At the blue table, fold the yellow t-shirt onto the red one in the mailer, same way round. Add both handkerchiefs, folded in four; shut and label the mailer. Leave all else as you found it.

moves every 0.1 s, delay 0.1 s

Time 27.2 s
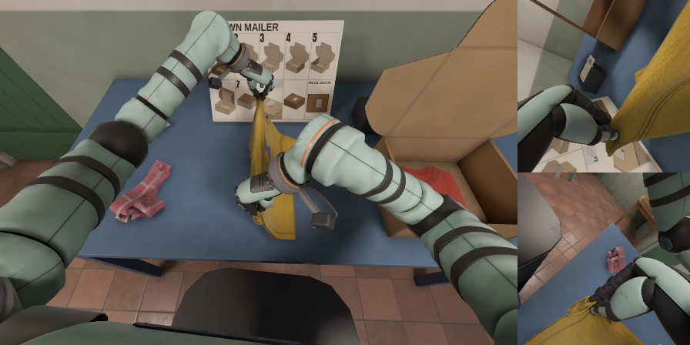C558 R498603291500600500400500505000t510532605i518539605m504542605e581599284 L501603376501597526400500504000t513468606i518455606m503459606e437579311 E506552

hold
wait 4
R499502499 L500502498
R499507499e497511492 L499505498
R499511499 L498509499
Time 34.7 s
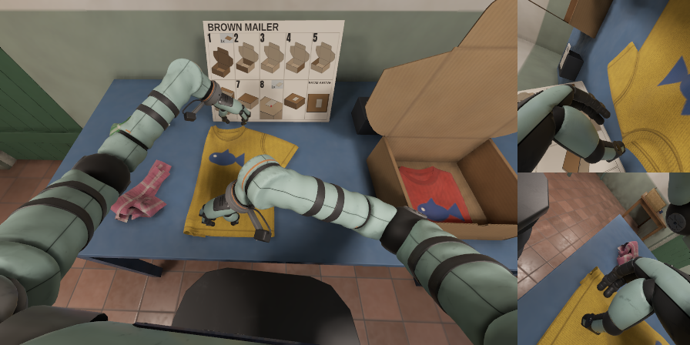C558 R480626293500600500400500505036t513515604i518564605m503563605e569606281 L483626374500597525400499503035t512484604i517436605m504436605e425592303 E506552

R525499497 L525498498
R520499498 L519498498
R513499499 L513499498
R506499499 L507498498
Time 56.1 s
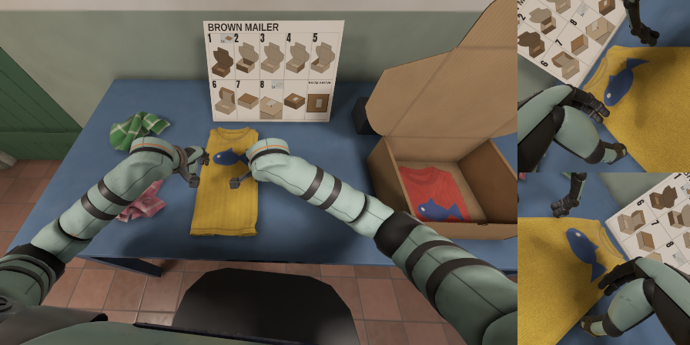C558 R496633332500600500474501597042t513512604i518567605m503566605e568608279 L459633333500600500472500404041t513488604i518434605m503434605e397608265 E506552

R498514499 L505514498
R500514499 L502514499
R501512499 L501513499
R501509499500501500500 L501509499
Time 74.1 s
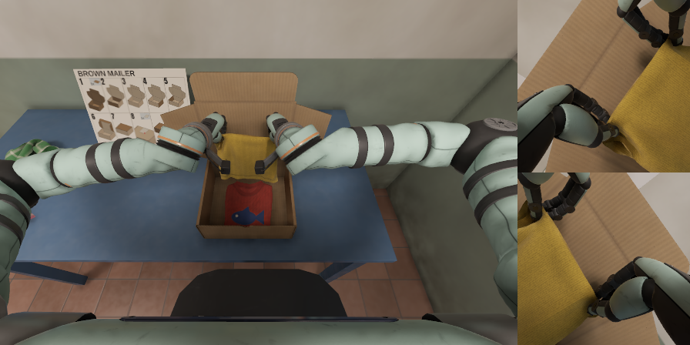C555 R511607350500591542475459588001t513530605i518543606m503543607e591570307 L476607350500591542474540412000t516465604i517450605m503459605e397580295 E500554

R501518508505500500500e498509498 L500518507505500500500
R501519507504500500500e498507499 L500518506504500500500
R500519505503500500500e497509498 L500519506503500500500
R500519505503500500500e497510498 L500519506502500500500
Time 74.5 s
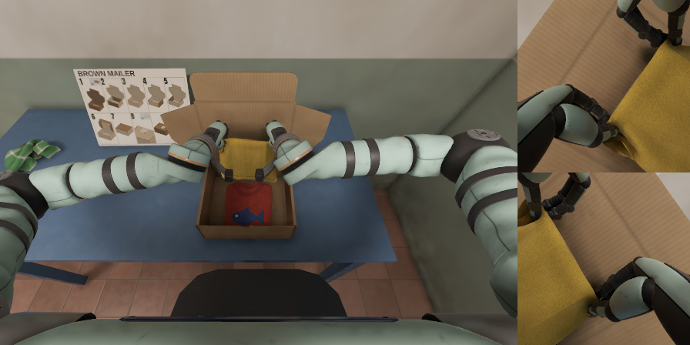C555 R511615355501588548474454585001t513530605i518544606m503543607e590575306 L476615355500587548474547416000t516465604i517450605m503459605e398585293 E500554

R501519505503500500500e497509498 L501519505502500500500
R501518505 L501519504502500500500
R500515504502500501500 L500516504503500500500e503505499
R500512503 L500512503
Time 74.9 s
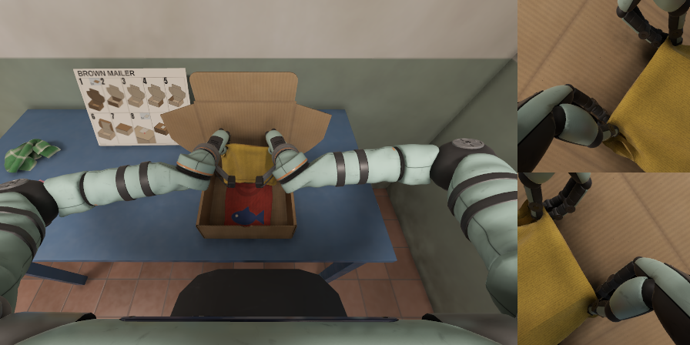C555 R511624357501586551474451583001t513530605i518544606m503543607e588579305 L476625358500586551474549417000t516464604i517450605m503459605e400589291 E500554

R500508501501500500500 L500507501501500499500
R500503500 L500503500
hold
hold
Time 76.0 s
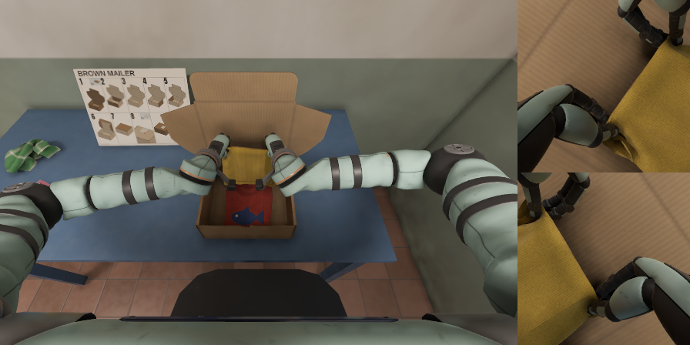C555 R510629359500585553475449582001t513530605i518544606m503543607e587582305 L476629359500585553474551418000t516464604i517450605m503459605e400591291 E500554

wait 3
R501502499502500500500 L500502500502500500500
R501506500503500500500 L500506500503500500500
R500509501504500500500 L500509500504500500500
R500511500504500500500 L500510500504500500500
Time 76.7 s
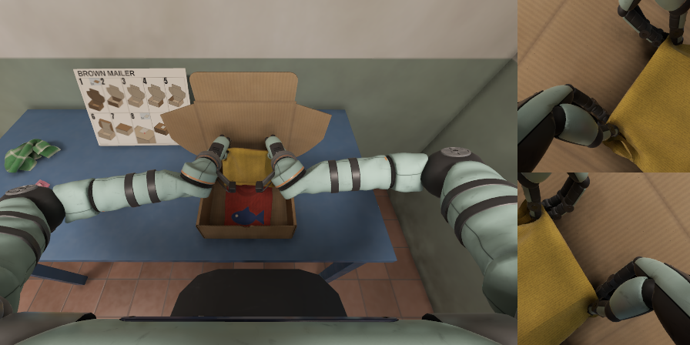C555 R510631359500584555475447581001t513530605i518544606m503543607e587583304 L476631359500583555474553420000t516464604i517450605m503459605e401592290 E500554

R501510497 L500509497501500500500
R501507494498499500500 L501507494497500500500
R500504491494500500500e501496501 L501504492495500500500
R500502489493500500500 L500503490493500500500
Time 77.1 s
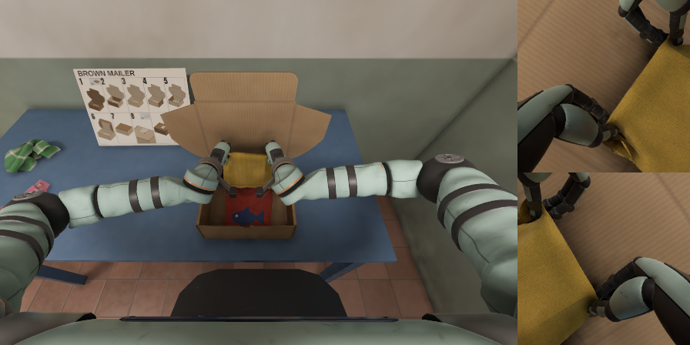C555 R511636358500584555474447581001t513530605i518544606m503543607e586586303 L476635358500584554474553419000t516464604i517450605m503459605e401595289 E500554

R500502489493500500500 L500502489493500500500
R500503489492500500500 L500502489493500500500
R500503489492500500500 L500503489492500500500
R501503489493500500500 L500503489492500500500
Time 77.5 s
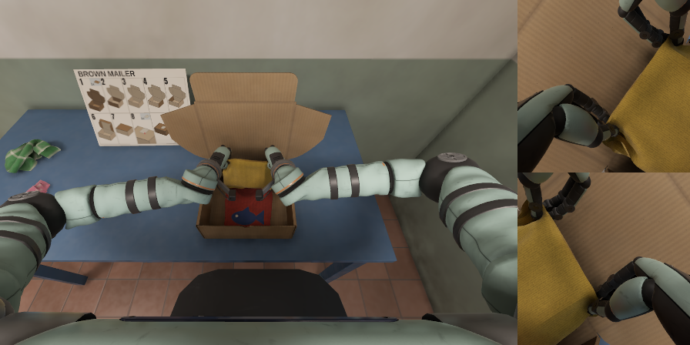C555 R510638353500589545474457587001t513530605i518544606m503543607e587585303 L476638354500589545474544414000t516464604i517450605m503459605e400594288 E500554

R501504489493500500500 L500504489493500501500e499496503
R500505488492500500500 L501504488493500501500
R500505488492500500500 L500505488492500500500
R501505489493500500500e501497501 L500505489492500500500
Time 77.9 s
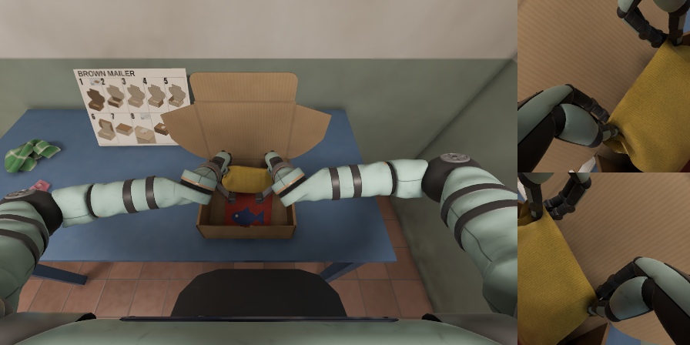C555 R510640348500594534474467591001t513530605i518543606m503543607e588585303 L476640348500594534473533409000t516464604i517450605m503460605e400593289 E500554

R501505489493500500500e500497502 L500505489493500500500
R500505488492500500500e500499501 L500505488493500500500
R500506488492500500500 L500506488492500500500
R500505489493500500500 L500505489492500500500
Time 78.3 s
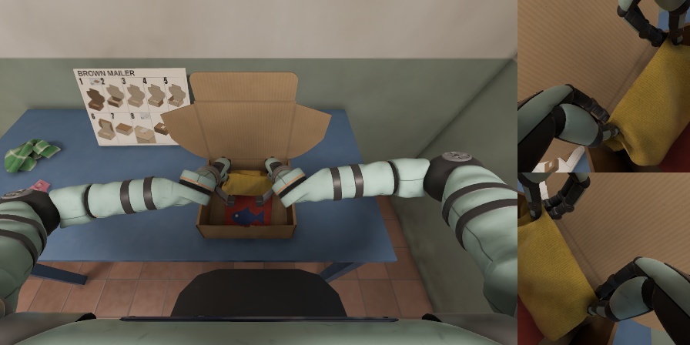C555 R510643343500597523474478594001t513530605i518543606m503543607e588585303 L476643343500597523474523406000t516464604i517450605m503460605e399593289 E500554

R500505489493500500500 L500505489493500500500
R500506488492500500500 L501506489493500500500
R500506488492500500500 L501506489492500500500
R500506489493500501500 L500506488492500500500
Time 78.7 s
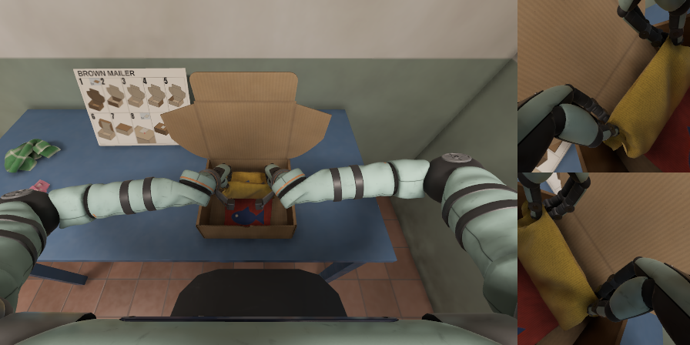C555 R510647338500599512474489596001t513530606i518543606m503543607e588585303 L476647338500599512473512404000t517464604i517450605m503460604e399593289 E500554

R501507489493500501500e499498501 L500506488493500500500
R501507488492500500500 L500507489493500500500
R500507488492500500500 L500507489492500500500
R500507489493500500500 L500507488492500500500
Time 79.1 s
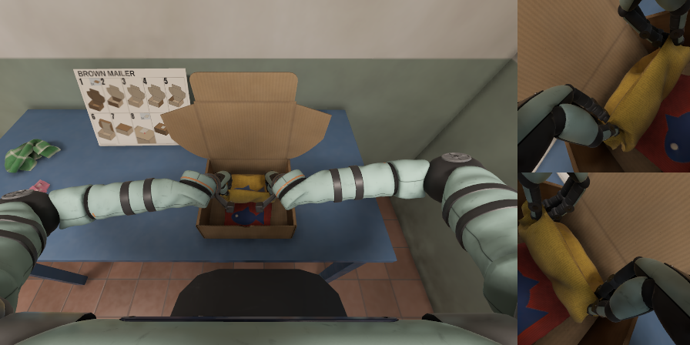C555 R510650333500600500474499597001t513529606i518543606m503542607e588585303 L476650333500600501474501404000t517464604i517450605m503460604e399593288 E500554

R501507489493500500500 L500507489493500500500
R501507489492500500500 L500507489493500500500
R500506489493500500500 L501506489493500500500e502498503
R500505490494500500500 L501505490494500501500e502498504
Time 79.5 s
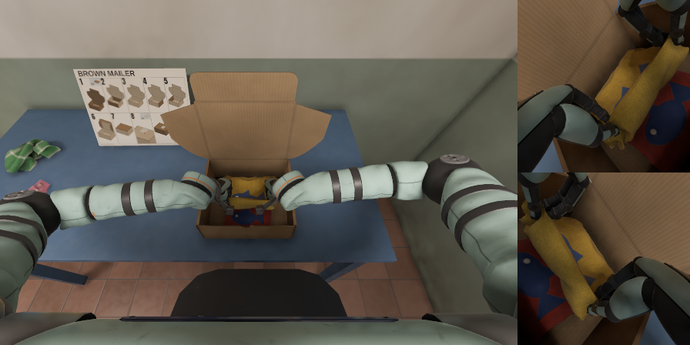C555 R510654328500599489475510596001t513529606i518543606m503542607e588586302 L476654328500599489474490404000t517464604i517450605m503461604e399593288 E500554

R500504492495500500500 L500504493495500500500
R500502495496500500500 L500503495496500500500
R500500497 L500501496
L500499498
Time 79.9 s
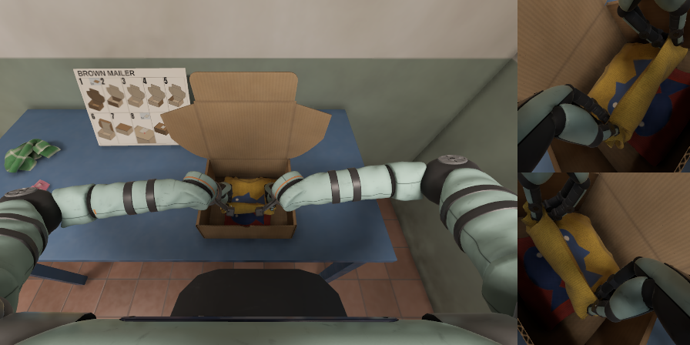C555 R510656325500598483475517595001t513529606i518543605m503542607e588586302 L476656325500598483474483405000t517464604i517450605m503461604e400592289 E500554

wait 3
R501499499 L500499499
R501500497499500500500 L500500497499500500500
R500500495498500500500 L500500494498500500500
R500501492497500500500 L500501492497500500500
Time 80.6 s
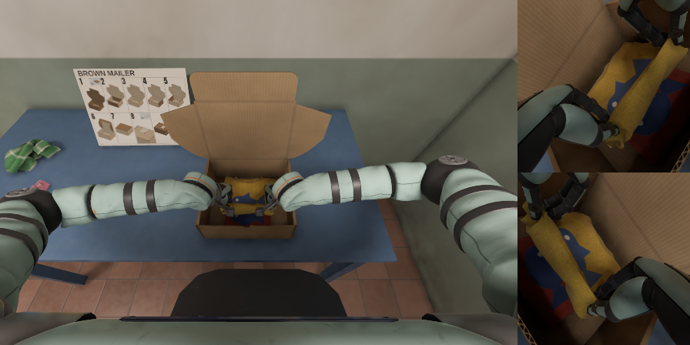C555 R510656325500598482475518595001t513529606i518543605m503542607e588586302 L476656325500598482474483405000t517464604i517450605m503461604e400592289 E500554

R500502490497500500500 L500502491497500500500
R500502490497500500500 L500502490496500500500
R500502490496500500500 L500502490496500500500
R501503490496500500500 L501503490496500500500
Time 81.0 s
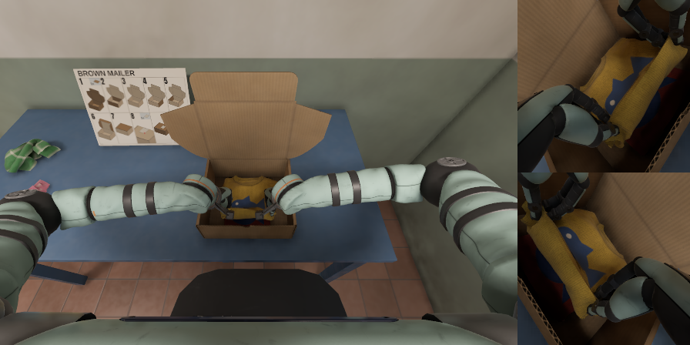C555 R510658321500597478475522594001t513529606i518543605m503542607e588587302 L476658321500597477474478406000t517464604i517450605m503461604e399593289 E500554

R501503491496500500500 L501503491496500500500
R500504491496500500500 L500504492497500500500
R500505492497500500500 L500505492497500500500
R500506493497500500500 L500505492497500500500
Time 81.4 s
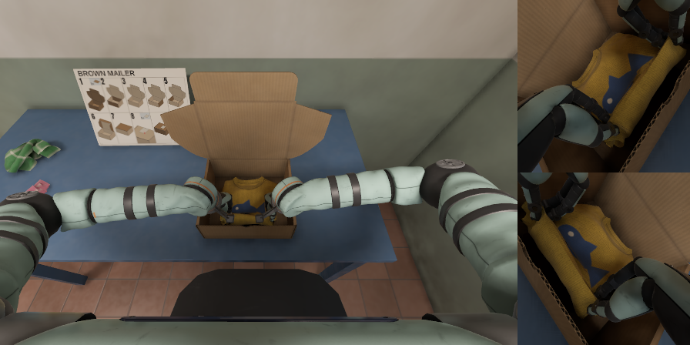C555 R510660317500596472475527593001t513529606i518543605m503542606e588588301 L476660317500596472474473408000t517464604i517450605m503461604e399594288 E500554

R500505493497500500500 L500505493498500500500
R501504495 L500504495498500500500
R501502496499500500500 L500502497
L500501498
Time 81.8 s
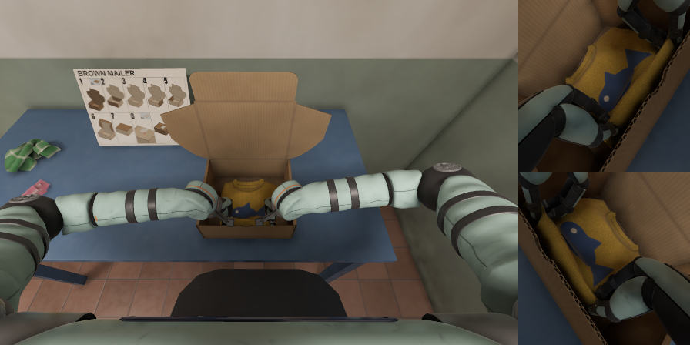C555 R510663315500595468475531592001t513529606i518543605m503542606e587590300 L476662315500595468473469409000t517464604i517450605m503461604e400595287 E500554

R500499499
R500499499
hold
hold
hold
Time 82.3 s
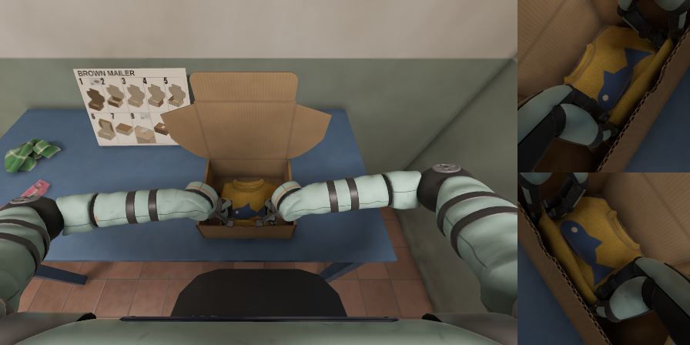C555 R510663314500595468475531592001t513529606i518543605m503542606e587590300 L476663314500595468473469409000t517464604i517450605m503461604e400595287 E500554

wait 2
Rt505540478i497477487m501485491 Lt501468480i500522489m501509494
R500498500t503526488i499488493m501495495 L500498500t499481490i500513494m501501497
R500498501t500505497i500504499m500508499 Lt496502498i501501499m500489500
Rt499494499i500513500m500513500 L500498500t495513501i501495501m500487501
Rt500492499i502512500m499513499 Lt495515501i501494501m500485502
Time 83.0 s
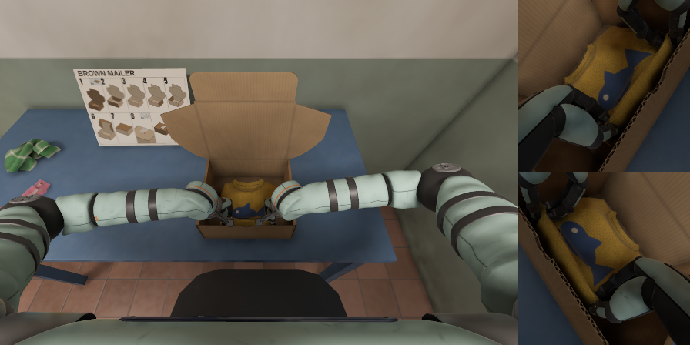C555 R510663315500595468475531592003t513530605i517546605m504546605e587590301 L476663315500595468473469409000t517465603i517449605m504455604e400595287 E500554

Rt500491500i501511500m500510500 Lt496514501i501494501m500489501
Rt500496500i500504500m500503500 Lt499505500i500498500m500496500
Rt500499500i500501500
Ri500498500 Lt500498500
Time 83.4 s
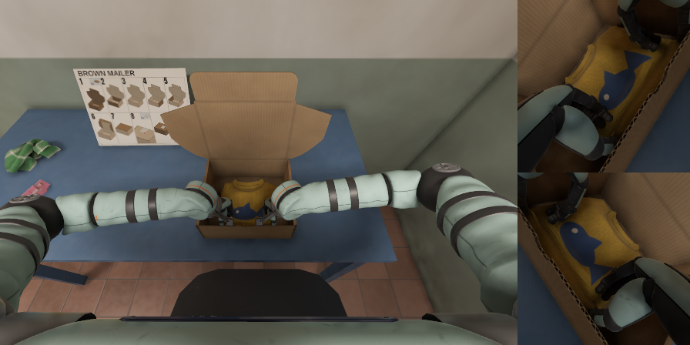C555 R510663315500595467475531592022t513522604i518557605m504557606e587590301 L475663315500595468473469409022t512479604i518444606m504443605e400595287 E500554

R501497499t500501500 L501497499
R501491500 L501491500
R500484501 L500484501
R500478501e502485507 L499478501
R501474501501500500500e504482508 L499474501501500500500
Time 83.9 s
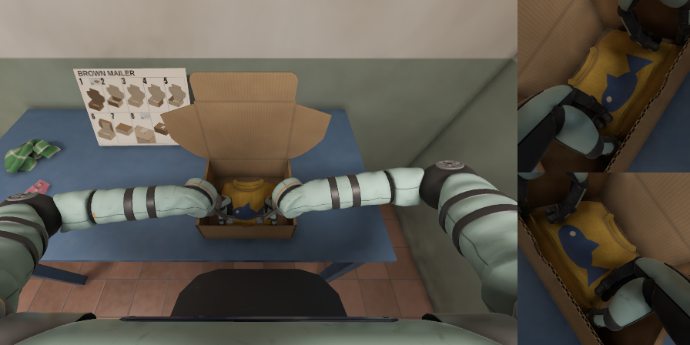C555 R510659315500595468475531592020t513523604i518555605m504556606e588588301 L475659315500595468473469409020t512477604i518444605m504444605e399593288 E500554

R503473503503500500500 L498473503503500500500
R504473503506500500500 L497473503505500500500
R506473503507500500500 L496473503506500500500
R507475503506500500500 L493475503507500501500
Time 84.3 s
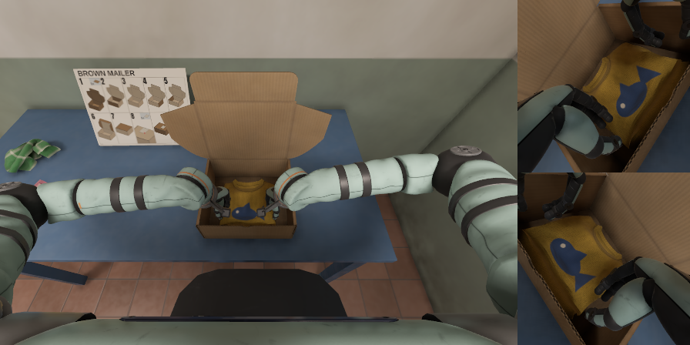C555 R511648316499596472475527593020t513523604i518555605m504556606e590581304 L475648317500596472473473407020t512477604i518444605m504444605e396588290 E500554

R509479502505500500500 L489478502506500501500
R512482501505500499500 L485482501505500500500
R515486500505500499500 L480486500505500500500
R516489499505500500500 L476489499505500500500
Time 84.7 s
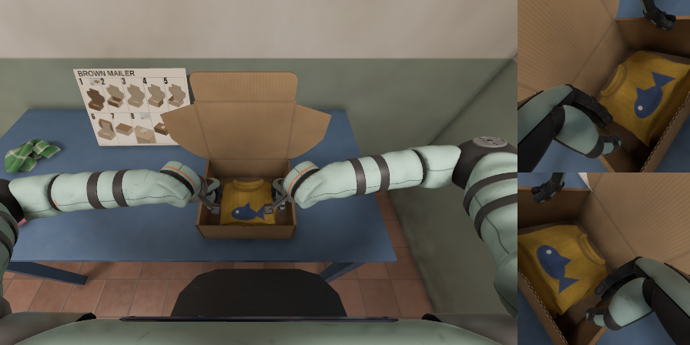C555 R515639318500598481475518595020t513523604i518555605m504556606e595575304 L469639318500598481474482405020t512477604i518444605m504444605e391582288 E500554

R517489498505500500500 L476489498504500500500
R517489498505500500500 L476489499504500500500
R518490499504500500500 L476489499505500500500e481480483
R518490499504500500500 L475490499505500500500
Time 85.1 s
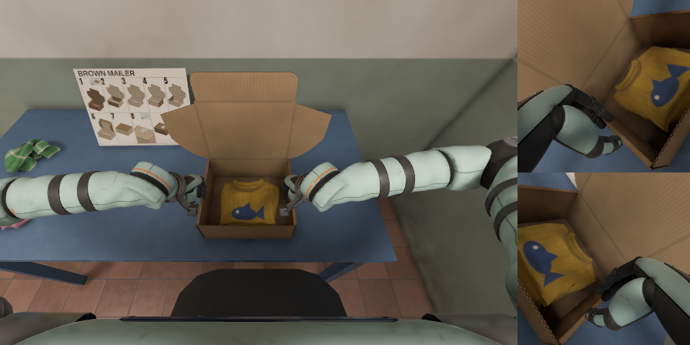C555 R523634318500599489475511596020t513523604i518555605m504556606e603572300 L459634319500599488474489404020t512477604i518444605m504444605e382576281 E500554

R517490499504500499500 L475490499504500500500
R517490499505500499500 L476489499504500500500
R516490499505500500500 L478490499504500501500
R514491498504500500500 L481491499504500501500
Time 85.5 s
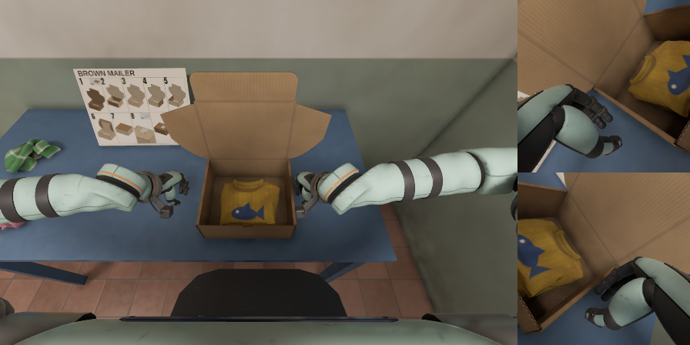C555 R531630319500600496475504597020t513523604i518555605m504556606e610569296 L448630319500600495474495404020t512477604i518444605m504444605e374566272 E500554

R511493499 L486493499503500500500
R507495499501500500500 L490495499502500500500
R504497499501500500500
hold
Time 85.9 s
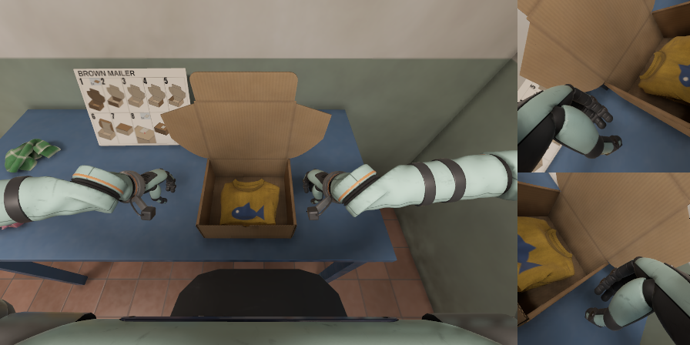C555 R535627319500600500475500597020t513523604i518555605m504556606e614566292 L441627319500600500473500404020t512477604i518444605m504444605e370560266 E500554

hold
hold
hold
hold
B500502500
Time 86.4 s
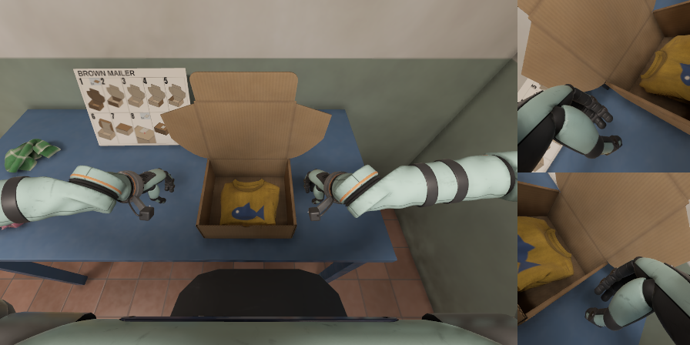C555 R536627319500600500475500597020t513523604i518555605m504556606e615566292 L440627319500600500473500404020t512477604i518444605m504444605e370560265 E500554

B500507500
B500513500
B500520500
B500526500
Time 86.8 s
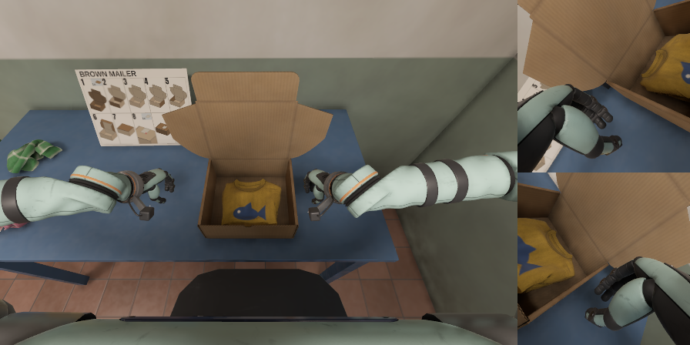C555 R535628319500600500475500597020t513523604i518555605m504556606e613566292 L440627319499600500474500404020t512477604i518444605m504444605e369560265 E500554

B500532500
R497498499 B500537500
B500542500
B500547500
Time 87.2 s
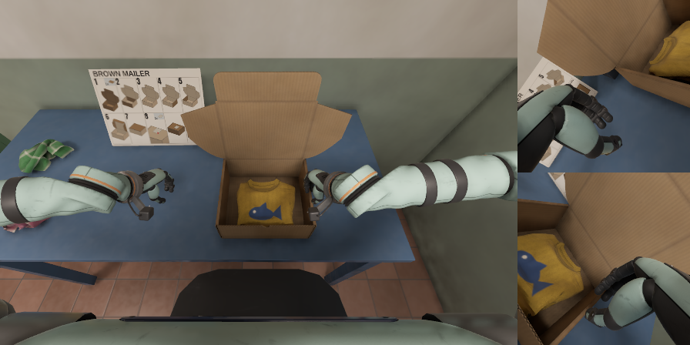C555 R535627319500600500475500597020t513523604i518555605m504556606e614566292 L440627319499600500474500404020t512477604i518444605m504444605e370560265 E500554

B500552500
B500556500
B500560500
B500563500
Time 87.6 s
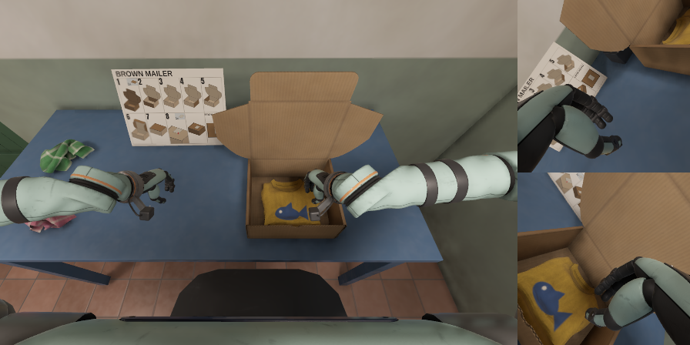C555 R535628319500600500475500597020t513523604i518555605m504556606e614566292 L440627319499600500474500404020t512477604i518444605m504444605e370560265 E500554

B500566499
B500568499
B500569500
B500570500
